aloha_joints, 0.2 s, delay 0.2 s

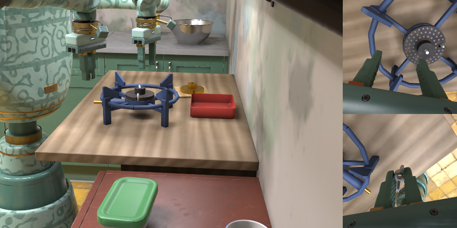R joints 108 26 -99 121 -112 96 -109, 359 -63 179, 0 1 -100, -11 -99 -1, 14. L joints 89 49 -81 122 128 -119 114, 398 198 168, 0 2 -100, 1 -100 -2, 56. Torso joints 353. Base. Camera 1098 -969 473, -43 84 -34, 88 47 2
[1.555, 0.859, -1.411, 2.135, 2.233, -2.077, 1.984, 0.51, 1.888, 0.449, -1.733, 2.109, -1.959, 1.682, -1.906, 0.13, 0.353, 0.000, 0.000, 0.000]

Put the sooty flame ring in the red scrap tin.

[1.533, 0.686, -1.449, 2.041, 2.156, -2.035, 2.037, 0.51, 1.923, 0.662, -1.775, 2.263, -1.965, 1.685, -1.970, 0.00, 0.353, 0.000, 0.000, 0.000]
